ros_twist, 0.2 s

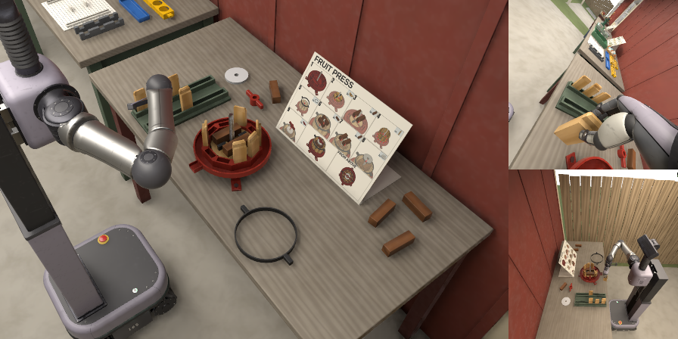R 342 -84 200, 0 0 -100, 38 92 0, 11, tips 12 27 105, 20 50 106, 5 51 105, -9 36 47. Base. Camera -82 -1151 1245, 38 52 -77, 81 -59 0

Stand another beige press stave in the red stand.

twist: {linear: {x: 0.048, y: -0.229, z: 0.035}, angular: {x: 0.00, y: -0.02, z: -0.55}}
gripper: {position: 0.000}
thumb: {thumb_x: 0.000, thumb_y: 0.000, thumb_z: 0.000}
index: {index_x: 0.000, index_y: 0.000, index_z: 0.000}
middle: {middle_x: 0.000, middle_y: 0.000, middle_z: 0.000}
ring: {ring_x: 0.000, ring_y: 0.000, ring_z: 0.000}
cmd_vel: {linear: {x: 0.000, y: 0.000}, angular: {z: 0.00}}
